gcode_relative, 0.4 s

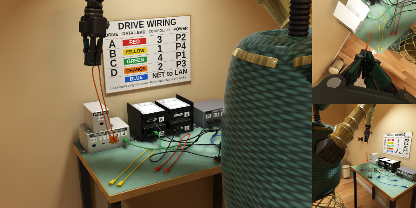R 709 222 380, -5 13 -99, -97 -26 1, 3. Base. Camera -494 692 619, 82 -49 -30, -52 -85 -3

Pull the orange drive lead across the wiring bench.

G91 G1 X9.4 Y7.1 Z-26.2 A-0.2 B0.0 C1.0 S0.0
